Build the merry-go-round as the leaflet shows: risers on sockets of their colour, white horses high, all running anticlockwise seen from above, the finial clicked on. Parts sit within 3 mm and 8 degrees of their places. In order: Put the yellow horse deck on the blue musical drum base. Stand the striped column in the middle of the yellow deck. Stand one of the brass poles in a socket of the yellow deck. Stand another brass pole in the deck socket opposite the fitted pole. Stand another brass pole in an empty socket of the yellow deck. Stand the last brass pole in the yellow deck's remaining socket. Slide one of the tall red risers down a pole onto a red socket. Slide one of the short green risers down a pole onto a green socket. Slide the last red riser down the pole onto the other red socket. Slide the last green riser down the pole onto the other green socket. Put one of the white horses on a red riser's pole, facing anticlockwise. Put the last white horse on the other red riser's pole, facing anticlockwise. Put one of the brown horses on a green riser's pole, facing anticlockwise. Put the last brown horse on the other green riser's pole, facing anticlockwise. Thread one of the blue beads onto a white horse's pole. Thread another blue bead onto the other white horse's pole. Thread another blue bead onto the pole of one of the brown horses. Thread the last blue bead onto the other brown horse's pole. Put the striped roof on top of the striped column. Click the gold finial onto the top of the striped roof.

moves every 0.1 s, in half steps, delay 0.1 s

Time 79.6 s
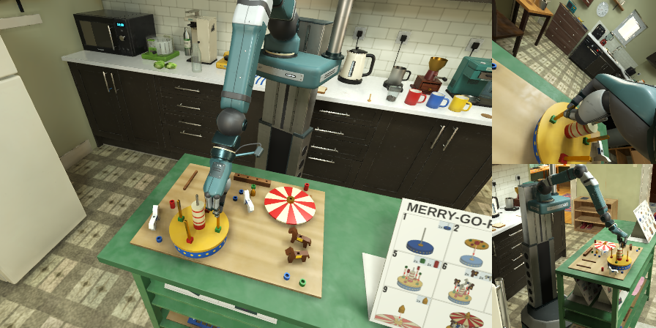C537 R486627366499600492465492407000t517539624i517555626m507545563e509503443

R501514503
R501510503
hold
hold
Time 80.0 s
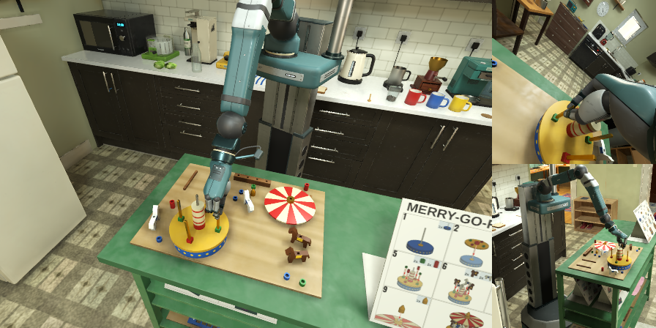C537 R486629366499600492465492407000t517539624i517555626m507545563e509504443

hold
Rt500505498i500495498
R500498500t500501500i500499500
R500496500t500498500i500502500
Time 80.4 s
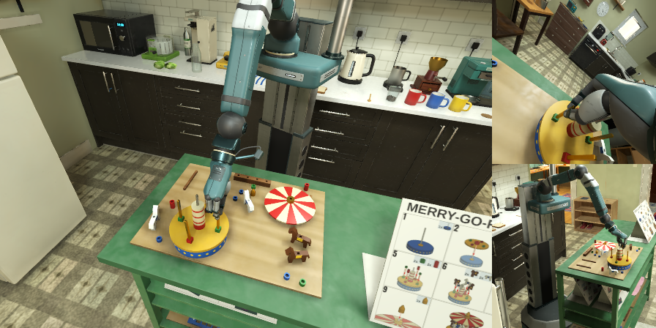C537 R486629366499600492465492407000t517538624i517555626m507545563e509505443

R500490500t500496500i500504500
R501470503t500490499i499510499m500500502
R505448506t499488499i499513499m500497504
R527434521499500497500t499491500i499509500m500500505
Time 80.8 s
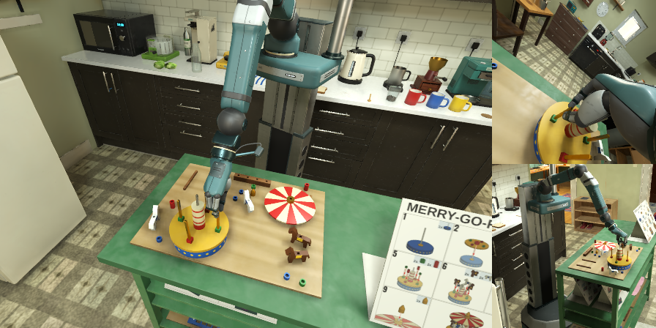C537 R486624366499600492465492407009t516530624i516564625m507544565e510500444

R555436540501498496500t499496500m500500504
R577460558502496494500m500500506
R588490566500494493500m499500506
R593512569500494493500m500500502
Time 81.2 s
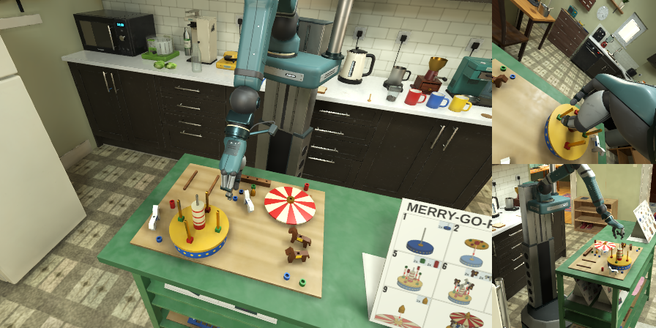C537 R498615375502600492466493406015t515526624i516568625m507543570e514489449

R595518567500492493500m500500502
R596520566502492494500m500500502
R596522568503490492500
R596522568501490491500
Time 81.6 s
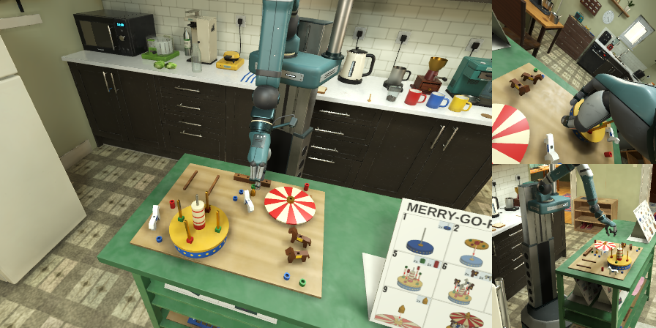C537 R516619389507599492471494404015t515526624i516569625m506543574e522485450

R595524567501490491500
R595528567501490491500
R593530569503488492500
R593534569503486492500
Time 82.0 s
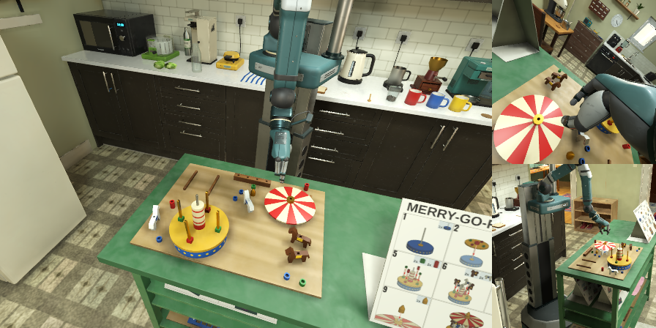C537 R535624403513599493478496403016t515526624i516569625m506543574e531486449

R592536568503486492500
R590542567503486492500
R584548565503486492500
R568564554502488494500
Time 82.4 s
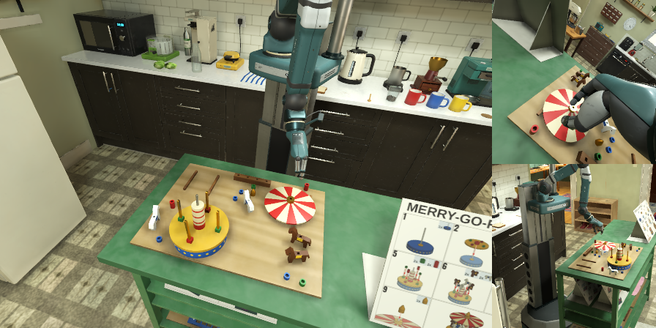C537 R553632417518598497488499401016t515526624i516569625m506543574e542491445

R546572539501490496500
R525552520
R510520507501498498500
hold
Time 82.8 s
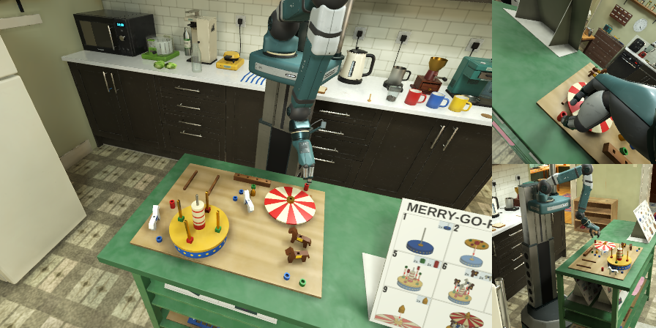C537 R561643423521598498493500400015t515526624i516569625m506543574e551505439

hold
R501522498
R501542498
R500546500
